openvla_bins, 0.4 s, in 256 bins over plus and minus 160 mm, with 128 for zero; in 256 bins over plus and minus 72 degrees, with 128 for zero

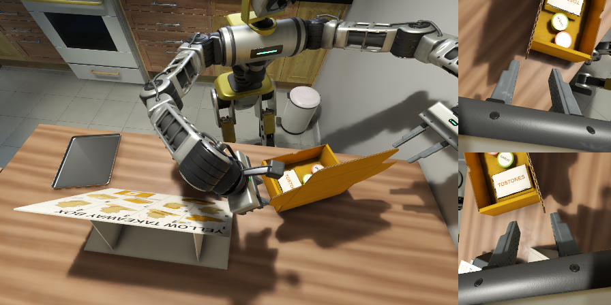R 72 91 471, 52 34 78, 20 84 -50, 41. L 461 -3 534, -52 60 61, -35 -80 48, 40. Base. Camera 660, 1 -53 -85

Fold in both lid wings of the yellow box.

131 136 122 129 124 122 95 131 135 123 129 132 133 92 128 128 128
